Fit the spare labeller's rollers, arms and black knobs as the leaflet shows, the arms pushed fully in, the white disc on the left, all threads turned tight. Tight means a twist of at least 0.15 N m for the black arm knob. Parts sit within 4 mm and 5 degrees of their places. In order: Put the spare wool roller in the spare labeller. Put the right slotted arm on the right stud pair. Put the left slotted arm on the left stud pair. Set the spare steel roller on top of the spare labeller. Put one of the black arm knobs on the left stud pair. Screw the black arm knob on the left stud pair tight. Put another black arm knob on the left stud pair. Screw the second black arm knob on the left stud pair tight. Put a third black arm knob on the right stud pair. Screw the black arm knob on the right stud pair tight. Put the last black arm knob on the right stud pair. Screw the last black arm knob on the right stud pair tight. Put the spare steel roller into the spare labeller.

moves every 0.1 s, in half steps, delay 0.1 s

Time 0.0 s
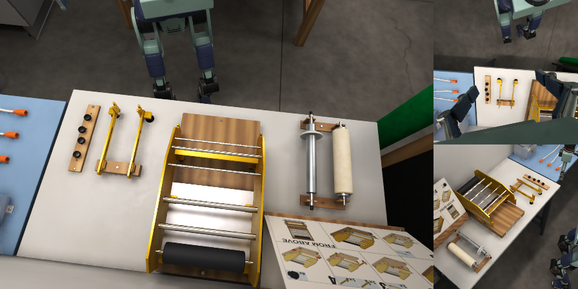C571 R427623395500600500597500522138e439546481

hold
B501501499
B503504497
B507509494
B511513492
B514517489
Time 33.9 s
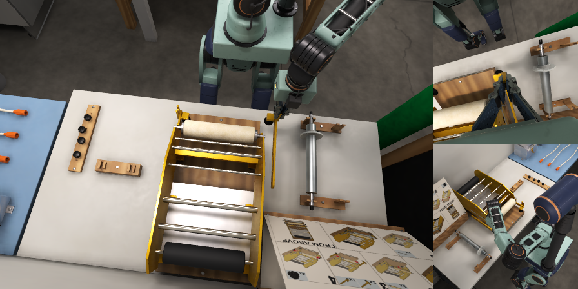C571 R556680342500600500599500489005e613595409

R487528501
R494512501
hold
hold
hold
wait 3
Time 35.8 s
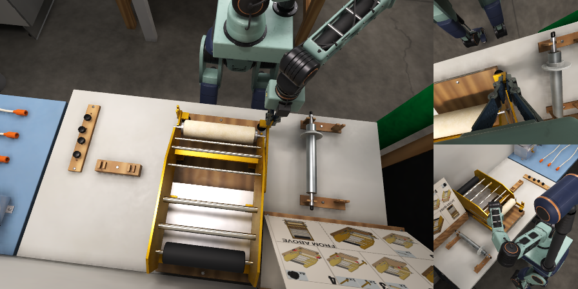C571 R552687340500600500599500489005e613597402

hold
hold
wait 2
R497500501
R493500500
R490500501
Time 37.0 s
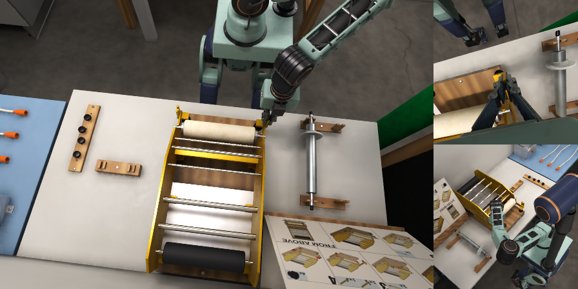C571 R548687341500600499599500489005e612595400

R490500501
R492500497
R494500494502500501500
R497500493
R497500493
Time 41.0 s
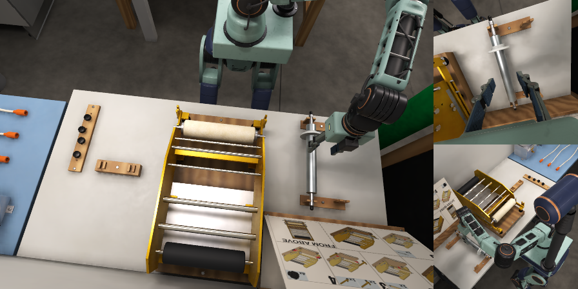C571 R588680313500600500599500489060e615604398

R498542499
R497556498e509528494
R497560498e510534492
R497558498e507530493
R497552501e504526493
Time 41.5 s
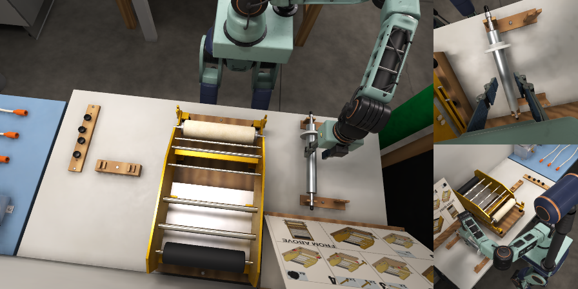C571 R587694313500600500599500489046e616610396

R497538501
R500522500
R500510500
hold
hold
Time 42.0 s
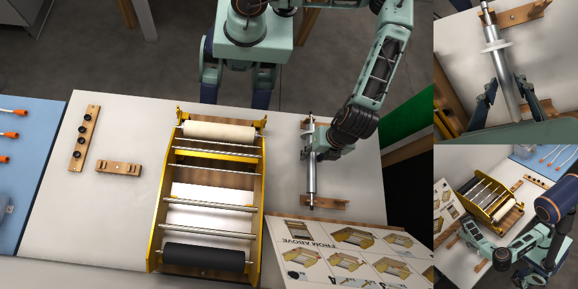C571 R587700313500600500599500489046e617613395

R500500500500500500479
hold
hold
hold
hold
hold
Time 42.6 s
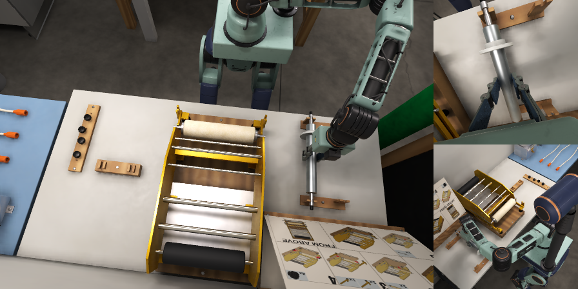C571 R587700313500600500599500489032e617613395

hold
R501500498500500500490
hold
hold
R500500500
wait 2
R500474500
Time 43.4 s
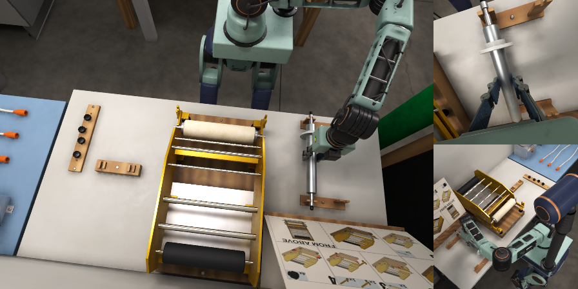C571 R587700313500600500599500489032e617613395

R498444499e496474507
R497414501500502500500e491462506
R496396500500506500500e487454506
R486394496501518498500e485456497
R477404492501532498500
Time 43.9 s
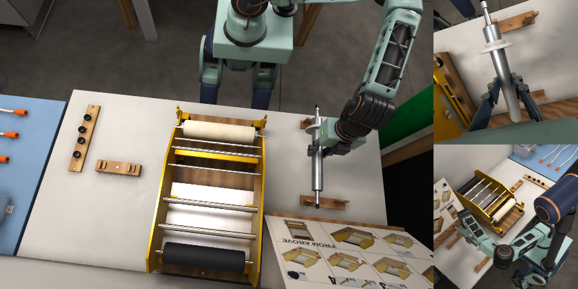C571 R586681312500600500599500485032e614603396

R472420489502542501500
R469428489502546501500
R467432488500548500500e486486477
R465434487498548499500
R464438486500548500500
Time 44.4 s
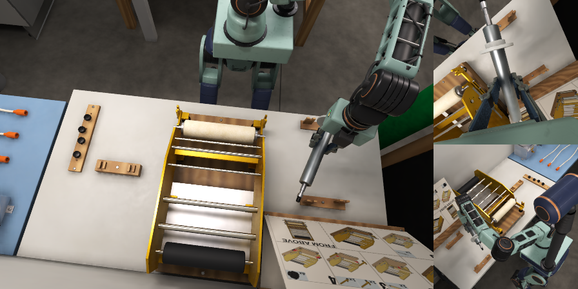C571 R577660309500600501584500446032e610597391

R459438486500548500500
R448446478500546500500
R432456473500546500500e461470453
R416472465501544498500e455472445
R405482460498540499500
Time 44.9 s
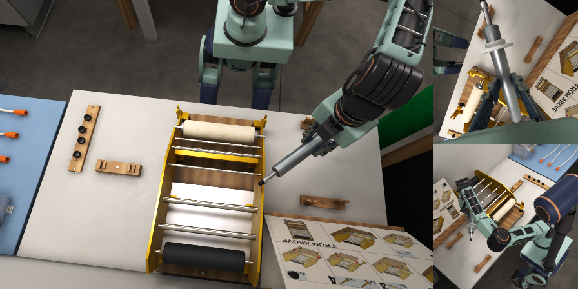C571 R565647304500600501555501417032e604592383

R404490457498536499500
R405496460500534500500e451504432
R403498459499532502500e447510430
R403498459499532502500e442510434
R403498459497532501500e435508434
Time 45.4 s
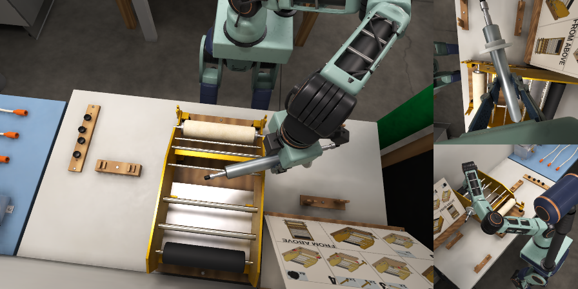C571 R535645292501600501519501402032e586591359

R405500460498530499500e432510439
R403508461500530500500
R406522468499526502500
R425536480497518501500
R449540491497510501500
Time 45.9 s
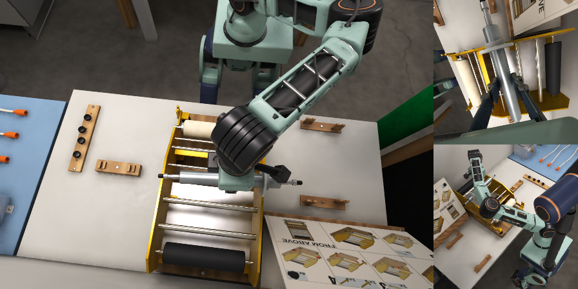C571 R511647283501600501494501400032e570594346

R469534499e491522485
R486522500
R494508501
hold
hold
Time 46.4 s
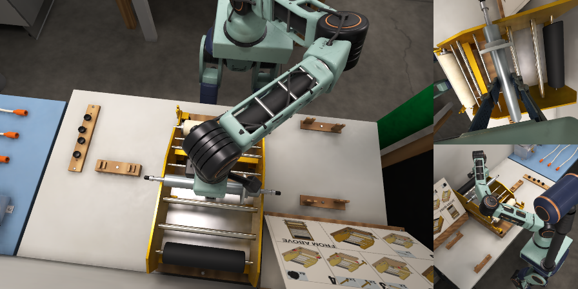C571 R503656282501600500489500401032e566598342

hold
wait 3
R501502503
R501508506
R500512507
R500510507
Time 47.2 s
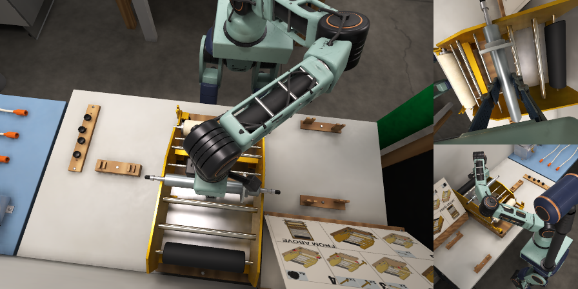C571 R503658283501600500490500401032e568599343

R501506506
R502504504
R501502503
R501502503501500498500
hold
hold
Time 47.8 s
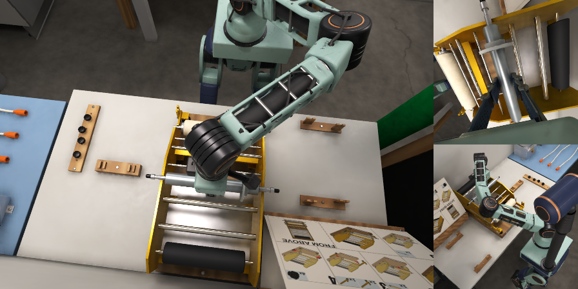C571 R503659284501600500489500401032e568599343

R500498500500500500500
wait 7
R500498500500500500514
R500500500
hold
hold
hold
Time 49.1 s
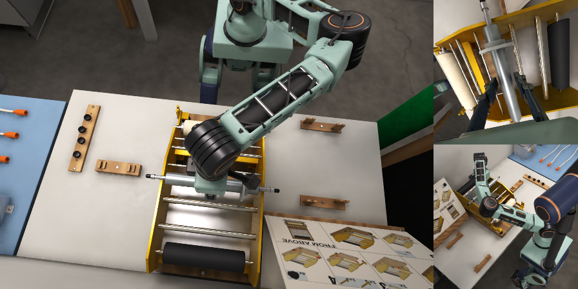C571 R503659284501600500489500401046e568599343

R500486500
R500462500
R495442504500498500500
R487430509500494500500e478470505
R464448522501484498500e473474502
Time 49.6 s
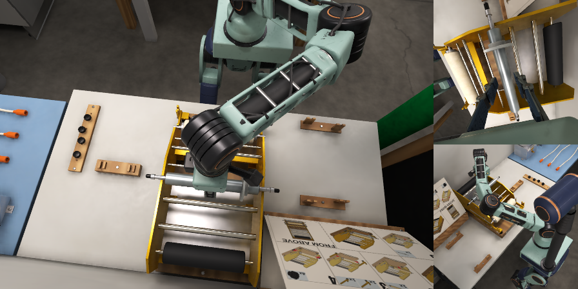C571 R502647284501600500492500400046e565594344

R432480539500472500500e468478498
R413504551500464500500e464482496
R409512556500462500500e460482496
R409514556500462500500e456484495
R410512554500462500500e451486495
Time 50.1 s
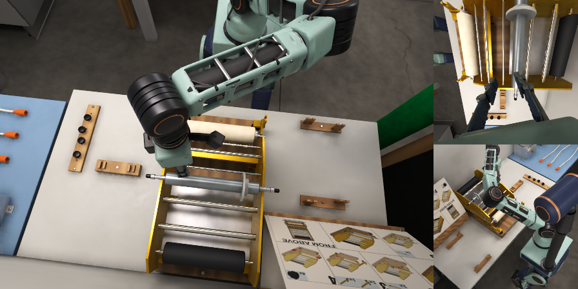C571 R480646298501600500524499403046e555588343

R410514554502462501500e447486494
R408518555502462501500e444488495
R410524554502462501500e442492494
R410530554501464503500e441496495
R414534552499466502500e440500497
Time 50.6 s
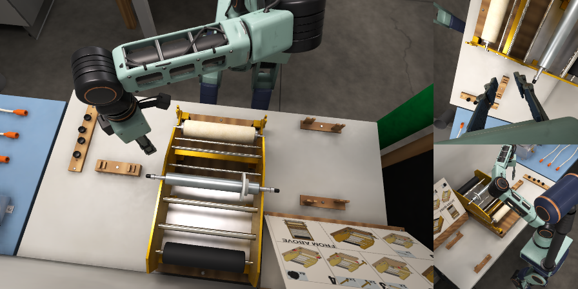C571 R455652313501600500556500417046e539585342

R417536551500466500500e436504497
R415542550502466501500e434506495
R417546547501468503500e436510497
R418548549499470502500e432516499
R421548549499470502500e430518502
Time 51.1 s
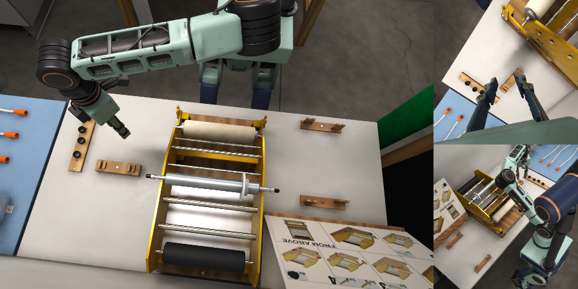C571 R432664327501600500579499438046e519588341

R419548548501470503500e427518506
R419548548502470501500e424522508
R419548548500470500500e423526512
R419550548499470502500e421530516
R420548546499470502500e425532521
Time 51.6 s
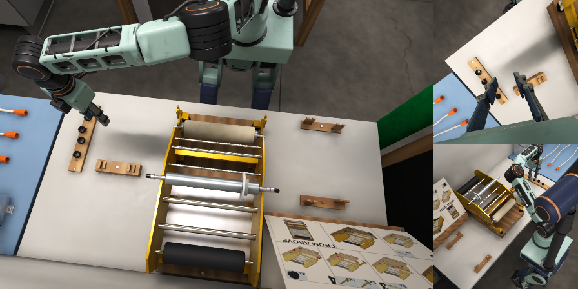C571 R412677339501600501592499461046e501593343

R422548547499470502500e423534524
R427544543499472502500
R437538538499476502500
R455528526499484502500
R473516516501490503500
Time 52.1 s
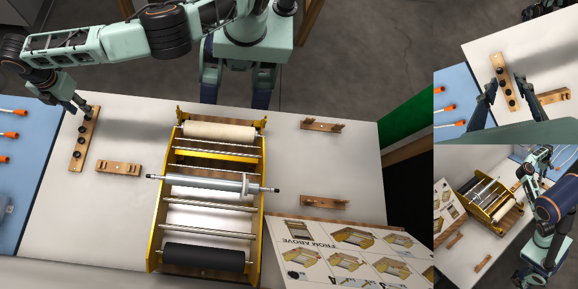C571 R392689352501600500599499487046e479603352

R486508507501494503500
hold
hold
hold
hold
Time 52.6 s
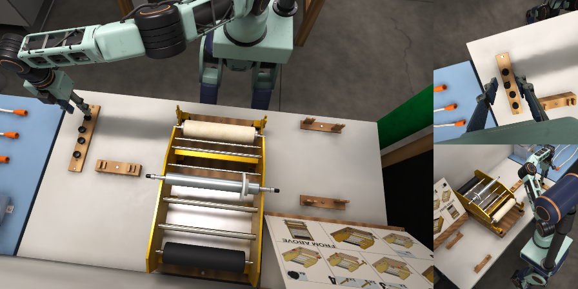C571 R390690353500600500599500489046e478604352

hold
hold
R499522502500500500491
R500544504
R500558504e494530494
R501554503e495532492
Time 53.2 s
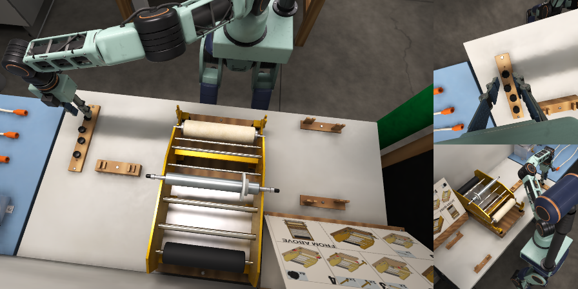C571 R390698353500600500599500489037e477607352

R501542503
R502528501
hold
R500504500
hold
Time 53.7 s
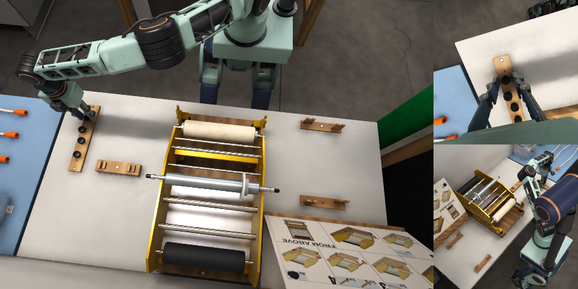C571 R390705354500600500599500489037e476611351

R500500500500500500480
hold
hold
hold
hold
hold
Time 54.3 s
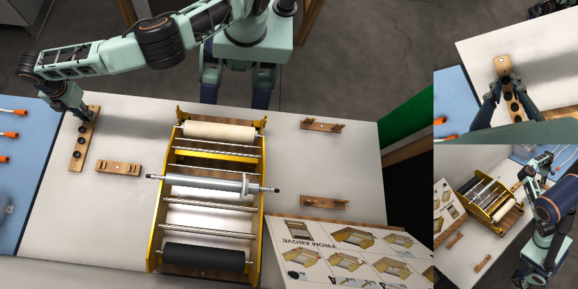C571 R390705354500600500599500489024e476611351

hold
R500500500500500500490
hold
hold
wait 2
R500474500
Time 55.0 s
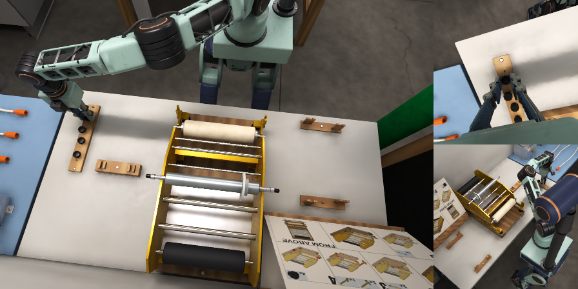C571 R390705354500600500599500489023e476611351

R504446500500498500500
R524426499502490501500
R547422497504482505500e563444476
R573434494506470509500
R591454492508462510500
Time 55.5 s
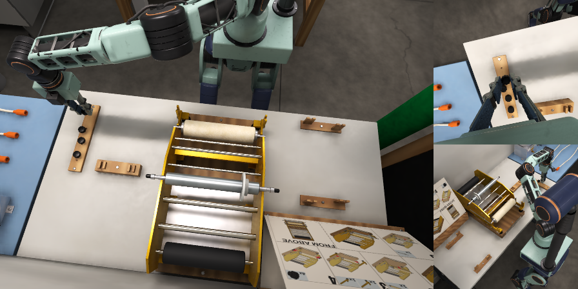C571 R397689353497600501600503500023e490597347

R599464495510460511500
R600464493511458509500e622442488
R600462493511458509500e621448500
R601464491510458511500e624444514
R600464493510460511500e623446527
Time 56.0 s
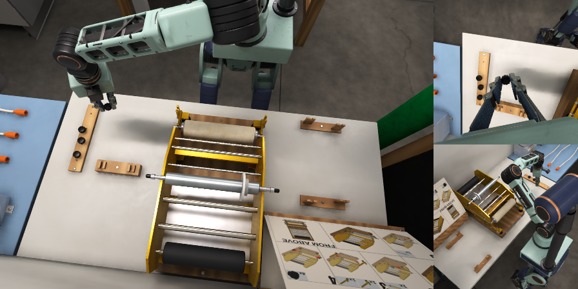C571 R422679351485599505593512535023e516582345

R600464493510460511500e618452538
R597466494512460510500e618462545
R600468493514458511500e621472552
R600474493517456514500e625486554
R603478495521456516500e631502559
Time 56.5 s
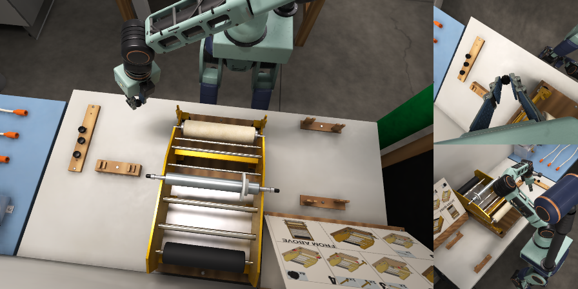C571 R452669348470595506567517572023e558569360

R605482496525454516500e635520563
R603486495527454517500e633536567
R604490493530452520500e630550575
R603492495532452521500e622560584
R605494496534454522500e610566592
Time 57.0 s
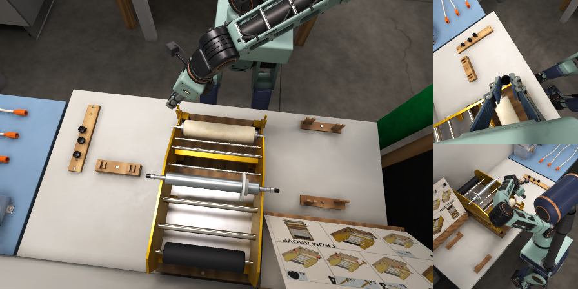C571 R481665347450586510526504596023e594579381

R606494495536454521500e594566598
R605496492539454520500e572564594
R606498487544456521500e557562585
R605500485549458520500e541556565
R606502480554460520500e529548547
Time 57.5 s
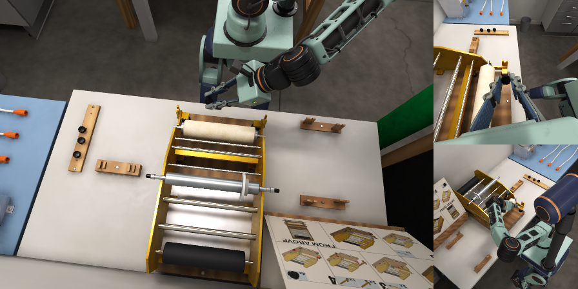C571 R509663345429569513486468594023e614597406

R602506478556464520500e520542525
R602506475559466519500e515538507
R600506474561468520500e512536496
R596508474560470522500e510534488
R589514472561470520500e509534479
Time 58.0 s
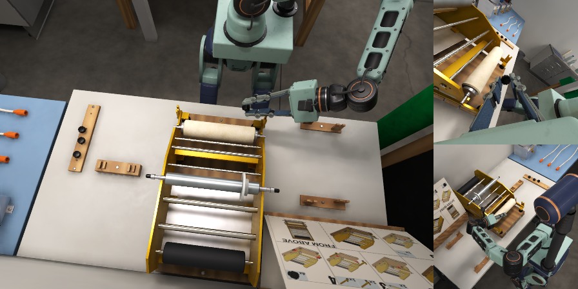C571 R537664339412545517471422555023e618607410

R584520473562472518500e507536474
R572532473565476518500e505542463
R554544471566480516500
R537558469570484514500e491530425
R522568469570486514500e481522407
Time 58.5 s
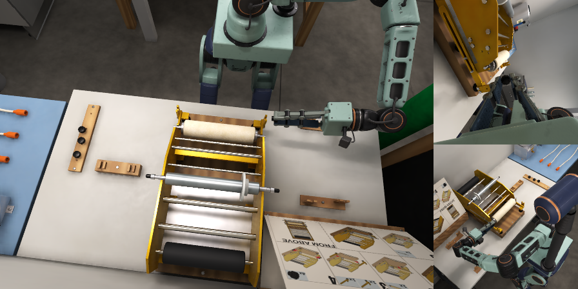C571 R555670332403521514478402499023e619616403

R512578467569490511500e471526393
R506580468566492509500e467540396
R496572476552494508500e470546417
R489560484539496506500e474540438
R485542493521498501500e483524463
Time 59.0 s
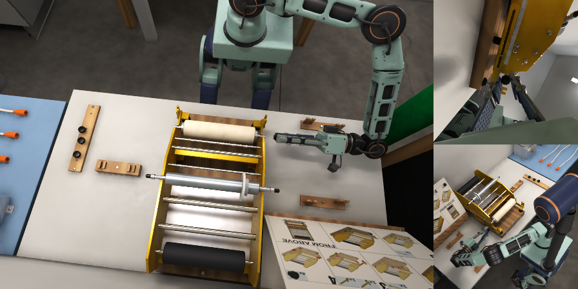C571 R558691324401501511492421439023e611628375

R487526499
R492512502501500498500
hold
hold
R500500500
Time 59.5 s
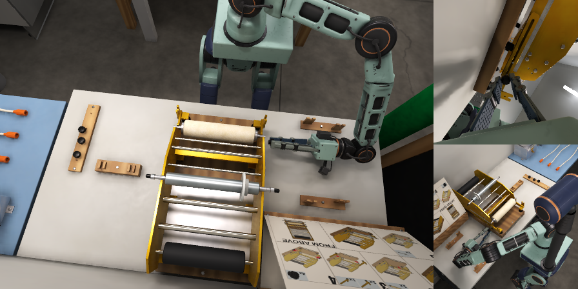C571 R556696324401501511492425435023e610629374

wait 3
R490500501
R481498500
R483498501
R488500500
hold
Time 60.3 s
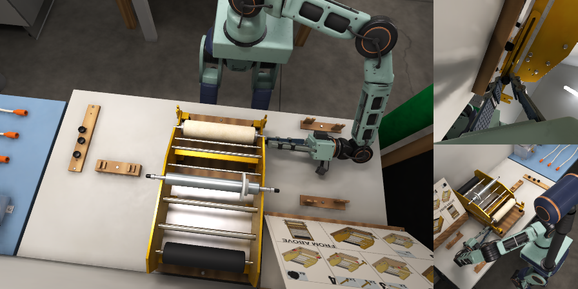C571 R553695324401501511492425435023e610628373

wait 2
R497500501
R494500501
R493500500479500503500
R493500500442500505500
R493500500416500508500
